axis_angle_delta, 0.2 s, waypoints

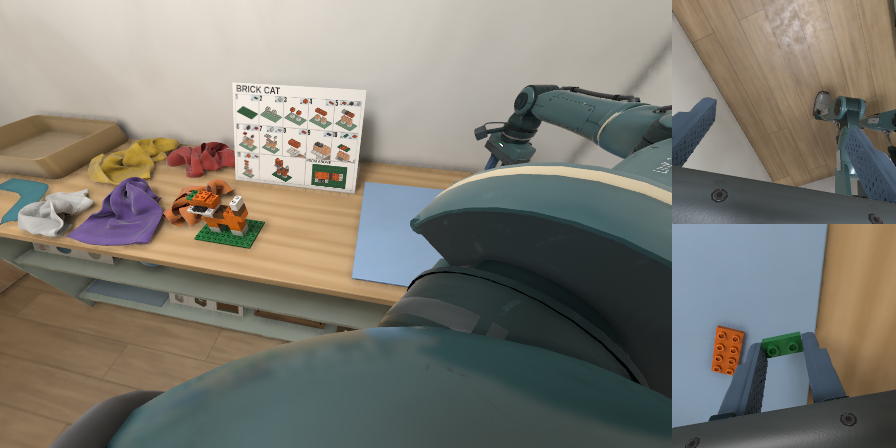R 168 -754 86, -1 -1 -100, 78 -63 0, 31. L 336 469 225, 0 0 -100, 0 -100 0, 110. Base. Head -44 46. Camera 87 -56 464, 50 -48 -72, -69 -72 0

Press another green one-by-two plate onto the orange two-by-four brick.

right position: 3.1 4.6 0.7; rotation: 0.18 -0.07 -0.98 1.1; gripper: 0.0
left position: 0.0 0.0 0.0
base: 0.0 0.0 0.0
head: 0.1 0.0
